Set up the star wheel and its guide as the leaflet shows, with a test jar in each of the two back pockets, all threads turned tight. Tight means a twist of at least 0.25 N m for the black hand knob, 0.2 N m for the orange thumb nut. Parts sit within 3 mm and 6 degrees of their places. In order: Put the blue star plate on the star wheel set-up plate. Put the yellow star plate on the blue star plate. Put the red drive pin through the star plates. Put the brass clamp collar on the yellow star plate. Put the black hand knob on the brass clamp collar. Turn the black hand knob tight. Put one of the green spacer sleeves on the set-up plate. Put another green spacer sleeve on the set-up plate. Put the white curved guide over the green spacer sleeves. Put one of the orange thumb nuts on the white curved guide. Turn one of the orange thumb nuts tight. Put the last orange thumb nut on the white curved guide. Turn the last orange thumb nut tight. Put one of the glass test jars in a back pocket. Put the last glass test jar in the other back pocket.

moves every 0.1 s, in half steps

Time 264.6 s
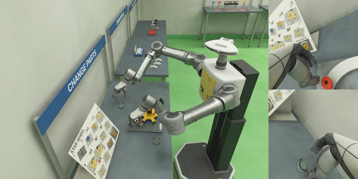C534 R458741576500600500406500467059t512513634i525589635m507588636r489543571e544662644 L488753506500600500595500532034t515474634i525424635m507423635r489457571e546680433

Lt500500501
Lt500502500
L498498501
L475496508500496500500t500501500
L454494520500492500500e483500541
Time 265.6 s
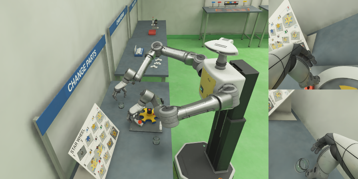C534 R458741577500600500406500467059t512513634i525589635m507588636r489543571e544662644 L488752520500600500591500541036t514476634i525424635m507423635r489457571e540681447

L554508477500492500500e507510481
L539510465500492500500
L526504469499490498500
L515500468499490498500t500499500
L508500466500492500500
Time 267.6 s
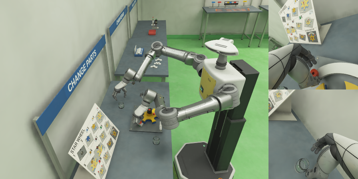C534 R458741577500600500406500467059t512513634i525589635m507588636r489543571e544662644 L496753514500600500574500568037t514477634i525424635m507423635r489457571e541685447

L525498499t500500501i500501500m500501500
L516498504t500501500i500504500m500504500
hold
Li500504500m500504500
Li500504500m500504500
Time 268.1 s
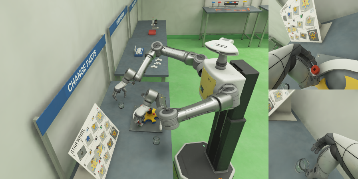C534 R458741576500600500406500467059t512513634i525589635m507588636r489543571e544662644 L498753514500600500573500568032t514475634i525428635m507427635r489457571e541686447

Li500504500m500504500
Li500504500m500504500
Li500505500m500504500
Li500499500m500504500
Li500499500m500504501
Lt500496500i499504499m500501499
Lt501483496i499511497m500507496r500500498
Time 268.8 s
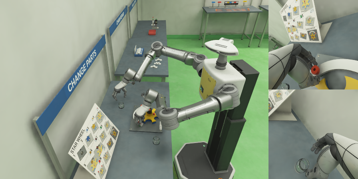C534 R458741576500600500406500467059t512513634i525589635m507588636r489543571e544662644 L498753514500600500573500568028t514476634i526431636m507433636r489457571e541686447

Lt503469490i498517494m499514492r500500497
Lt504463485i497521492m499518491r500500497
L504496501500502500500t503466486r500500497
L504496501500514500500t503466486i496522492m499518492r500500497
L502496499500528500500t503466486r500500497
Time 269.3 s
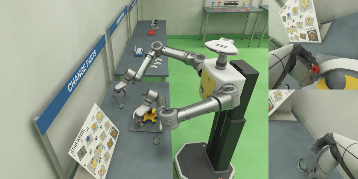C534 R458741576500600500406500467059t512513634i525589635m507588636r489543571e544662644 L498754514500600500576500565017t516467633i527433635m506435634r489457567e541685446

L502498499500546500500t503467485i495523491r500499497e510480464
L504498499500558500500t503466485r500499497
L504498499500564500500t503466485r500499497
L503498497502566499500t503466485i498524490r500499497
L503498497502566499500t503466485e524484447
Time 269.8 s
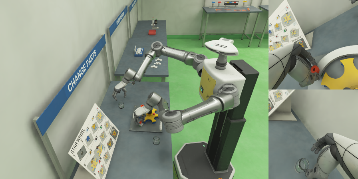C534 R458741576500600500406500467059t512513634i525589635m507588636r489543571e544662644 L498753514500600499598500521016t516467633i525433636m503437634r489455562e545681435

L503498497502564499500t502466485r500499499
L504498499502566499500t502466485m502515492r500498499
L504498501502564499500t502466485e523482458
L504498501502554499500t502466485
L505498503502540499500t502466485
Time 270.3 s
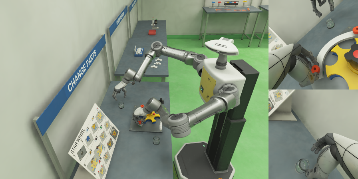C534 R458742576500600500406500467059t512513634i525589635m507588636r489543571e544662644 L497754513500600499594500467014t516467633i530434635m505438634r489453560e550676424

L505496503502522499500t502466485i492523490
Lt502466485
Lt502466485
Lt502466485
L507498502500502500500t502466485i492524489
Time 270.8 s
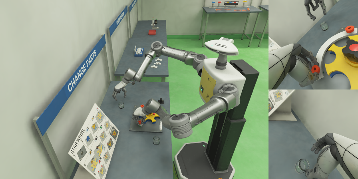C534 R458741576500600500406500467059t512513634i525589635m507588636r489543571e544662644 L497754513500600500590500457014t516467633i530434635m505438634r489453560e551675423

L507498502500514500500t503466485
L505498503500528500500t503466485
L505498503500544500500t503466485i487521490e500466500
L505498503499556498500t503467485i487522489
L505498503499552498500t503467485
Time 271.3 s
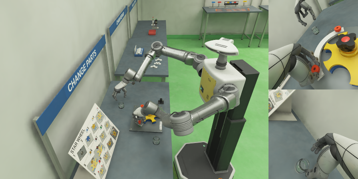C534 R458741576500600500406500467059t512513634i525589635m507588636r489543571e544662644 L497754514500600499574500433013t516466633i533437634m505437634r489453560e551669422

L504498501502540499500t503467485i488523489
L506498500502522499500t504466485
Lt504466485i490525488
Lt504466485
Lt504466485i493526488
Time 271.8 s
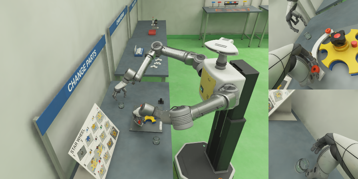C534 R458741576500600500406500467059t512513634i525589635m507588636r489543571e544662644 L497753514500600500560501420015t516467633i526433636m504437634r489453560e551663424

L506498500500502500500t504466485i496526488
L506500498498514499500t504466485
L506500498498526499500t503466485i498525489
L506500500499530498500t503466485i503525491
L509500501499530498500t503466485e477402595
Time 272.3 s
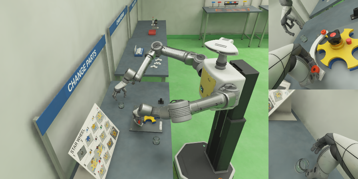C534 R458741576500600500406500467059t512513634i525589635m507588636r489543571e544662644 L497753514500600500547500412017t516467633i522432636m505437634r489453560e549654430

L509504503499530498500t502466485i499526489e471372659
L504500499498528501500t502466485i499526489e477388672
L503496497498528501500t502465485i501524490m501515493e486442619
L503496497498532501500t502465485e490494551
L507498496499526498500t501468487i500522491m501512494e492514515
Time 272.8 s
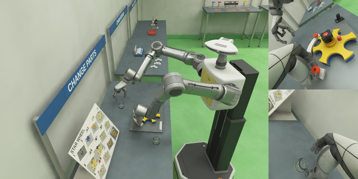C534 R458742577500600500406500467059t512513634i525589635m507588636r489543571e544662644 L497753514499600500521501402017t516469633i526434636m507437634r489453560e545635455

L509500495499512498500t501466486i496524490
Lt501465485i495525489m499514493
Lt501465485
L508498498500500500500t501465485
L508498498500510500500t501465484m499515492e494512506
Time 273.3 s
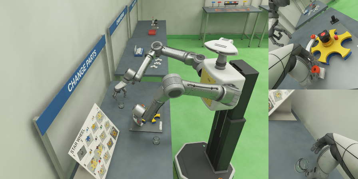C534 R458741577500600500406500467059t512513634i525589635m507588636r489543571e544662644 L497753514500600500515500401016t516468633i529435635m507436635r489453560e545636455

L508498498500522500500t501465484e491520505
L506498498500538500500t502465484i493524488e486530510
L506498498500554500500t502465485e482538518
L505498496499556498500t502465484i495525489m499514493e482540524
L505498494499546498500t502464484i503523491
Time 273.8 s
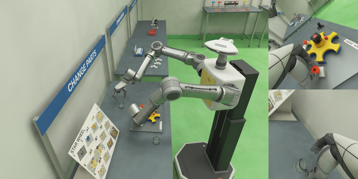C534 R458741577500600500406500467059t512513634i525589635m507588636r489543571e544662644 L497753515500600500480500402017t516469633i518433635m506437634r489453560e542642457

L505498494500528500500t501464484m500514493e490526514
L505498494500512500500t501465485m500515493
Lt500465485i500525490
Lt500465485
Lt500466486i497524490
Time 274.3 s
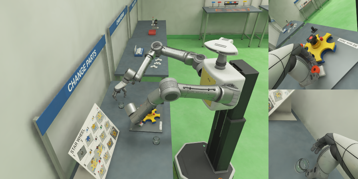C534 R458742577500600500406500467059t512513634i525589635m507588636r489543571e544662644 L497753515500600500467501405016t516468633i527434635m506436635r489453560e541644459

Lt499483495i496511496m500507497
Lt500501500i499499500m500501500
Li500499500m501500500
Li499499500m501500500
Lt500500499i499499500m500500499
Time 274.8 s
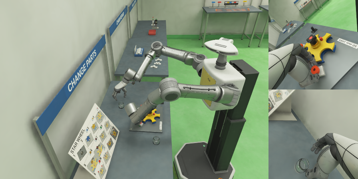C534 R458741576500600500406500467059t512513634i525589635m507588636r489543571e544662644 L497753514500600500467500405022t515470633i524431636m506434635r489453560e541644459

Lt500501500i500499500m500499499
Lt499505500i500494500m500495499r500501501
Lt499507501i500491499m501489500r500502505
Lt499505501i501493499m502489500r500503507
Lt500501501i501497500r500503507
L504500505m501499500r500501506e496512501
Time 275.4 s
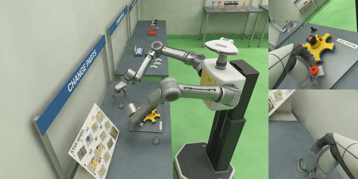C534 R458741576500600500406500467059t512513634i525589635m507588636r489543571e544662644 L498753514500600500468500405038t514476634i525423635m507421635r489456567e541644459

L511500515t500499500r500500504e498512499
L506500519500488500500r500500503e498510499
L491500519500472500500i501495501e499508496
L479500521500458500500i502491502
L478500525500454500500i502490502
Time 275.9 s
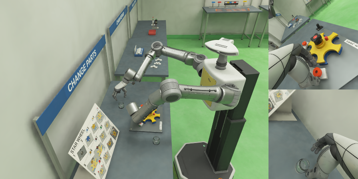C534 R458741576500600500406500467059t512513634i525589635m507588636r489543571e544662644 L496753517501600500484500401038t514478634i525427635m507423635r489457571e542645457

L478498532501452502500t501496500i501494501
L480492537501452502500t501493500i499500500
L491490547501454502500t501492499i499502499
L504490553501454502500t501494499
L521492542501452502500t500499500
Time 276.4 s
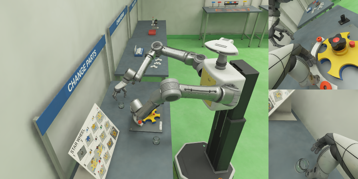C534 R458741577500600500406500467059t512513634i525589635m507588636r489543571e544662644 L492753528500600500524500403034t515473634i526423635m507423635r489457571e542644457

L541496519501452502500t500502500
L546498488501452502500
L540496461500454500500t500502500
L519500446500454500500i500501500
L495508443500454500500
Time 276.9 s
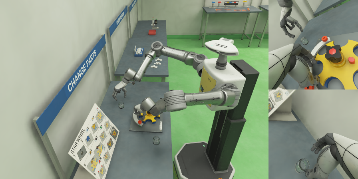C534 R458741576500600500406500467059t512513634i525589635m507588636r489543571e544662644 L500752524500600500563500422036t514475634i526423635m507423635r489457571e546650439

L480510450500454500500
L478504461500456500500
L479500471501456502500e500514494
L477498472501454502500e497510503
L476498476500454500500e494512508
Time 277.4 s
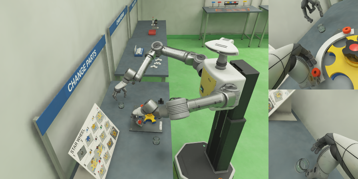C534 R458741576500600500406500467059t512513634i525589635m507588636r489543571e544662644 L495754515500600500587500450039t514478634i525424635m507423635r489457571e547656432

L473498481498456501500t501496500e490514516
L469498487498456501500e485510527
L461494489498454501500t501495499e483504534
L470492492500466500500e487500531
L486494496499484502500t500498500e493502517
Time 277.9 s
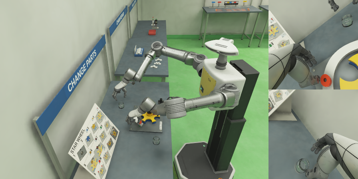C534 R458741576500600500406500467059t512513634i525589635m507588636r489543571e544662644 L486753510501600500600499490034t515474634i525424635m507423635r489457571e545657437

L500496500499496502500t500501500
hold
L502498499t500502500
L487498506500490500500
L467494516500472500500
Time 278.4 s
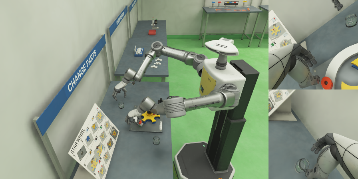C534 R458741576500600500406500467059t512513634i525589635m507588636r489543571e544662644 L485753511500600500600500495036t514475634i525424635m507423635r489457571e544658439

L470492532500458500500
L493496544500454500500e474506579
L523498541498454501500
L548496527498454501500
L557500501500454500500
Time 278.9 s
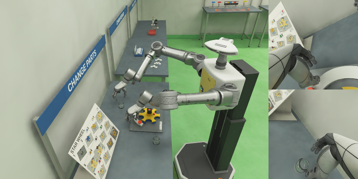C534 R458741577500600500406500467059t512513634i525589635m507588636r489543571e544662644 L485752520500600500594500534036t514475634i525424635m507423635r489457571e539658454

L555508475500454500500
L545510463498454501500e498506507
L535504464498454501500e497504511
L529500479498466499500
L527498494499484498500t500499500
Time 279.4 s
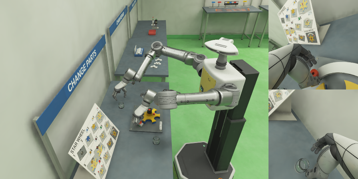C534 R458741577500600500406500467059t512513634i525589635m507588636r489543571e544662644 L496754514500600500574500567038t514477634i525424635m507423635r489457571e539660456

L521498500t500499500i500503500m500503500
Li500504500m500504500
L504498499t500501500i500504500m500504500
Li500504500m500504500
Li500504500m500504500
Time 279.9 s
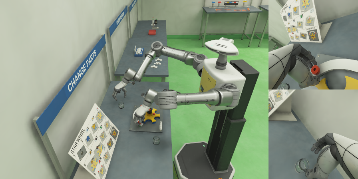C534 R458741576500600500406500467059t512513634i525589635m507588636r489543571e544662644 L498753514500600500573500568032t514476634i525428635m507427635r489457571e539660456

Li500504500m500504500
Li500504500m500504500
Li500499500m500504500
Li500499500m500504500
Lt500498500i500502500m499500500
Lt501487498i499508498m499505498r500500498
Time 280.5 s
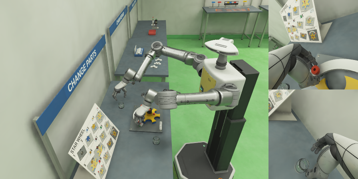C534 R458741576500600500406500467059t512513634i525589635m507588636r489543571e544662644 L498753514500600500574500568027t514475634i526431636m507432635r489457571e539659456

Lt502473493i498514496m499511495r500500497
Lt504462485i497520492m499518491r500500497
Lt504465485i497520492m499517491r500500497
L504498501500508500500t504464484i496523491m499518491r500500497
L502498499500522500500t504465485m500518492r500500497
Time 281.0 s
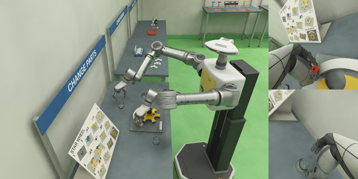C534 R458741577500600500406500467059t512513634i525589635m507588636r489543571e544662644 L498753514500600500576500565017t516467633i525432635m505435634r489457566e539659456

L502498499500540500500t503465485r500500497
L504498499500554500500t503465484i497524491r500499497e511488461
L502498499502562499500t503464484m500516492r500499497
L502498501502566499500t503465484r500499497
L502498501502566499500t503465484r500499498e519498444
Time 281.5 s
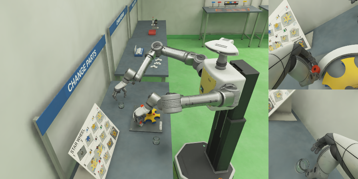C534 R458741576500600500406500467059t512513634i525589635m507588636r489543571e544662644 L498753513500600500598500520016t516467633i525432636m507436634r489456562e542657445

L502498501502566501500t503465484
L503498503500566500500t503465484r500498499e519496452
L503498503500566500500t503465484e517494461
L503498503502558499500t503465484
L505498503502546499500t503465484i497525490
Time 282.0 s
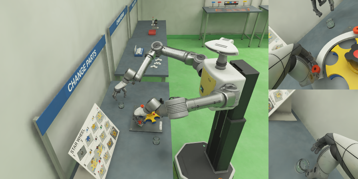C534 R458741576500600500406500467059t512513634i525589635m507588636r489543571e544662644 L497753513500600499594500467016t516467633i525432636m507438634r489453560e546656434

L506498505502532499500t503465484
Lt502466485
Lt503466485m499512494
Lt503466485
Lt502467486
Lt501484494i495511496m500506497
